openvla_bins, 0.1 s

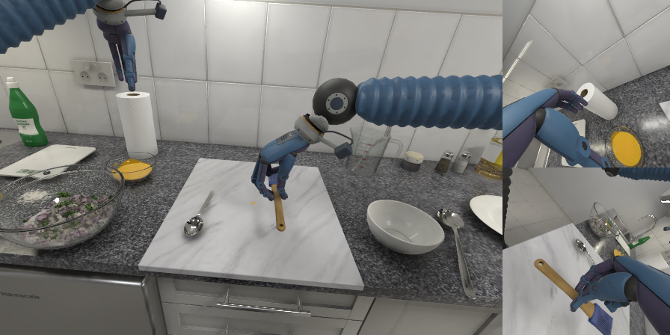R 61 61 556, -1 85 53, -100 -2 1, 15, tips 14 26 144, 24 54 142, 7 56 142, -9 35 58. L -311 -222 619, -6 88 47, 41 45 -79, 116, tips 15 27 139, 23 -111 142, 6 -111 142, -10 -112 137. Camera 400, 6 -88 -47

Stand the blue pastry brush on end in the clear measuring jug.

129 125 128 129 141 136 0 128 128 128 128 128 128 128 128 128 128 128 128 128 128 128 128 128 128 255 128 128 128 128 128 128 128 128 128 128 128 128
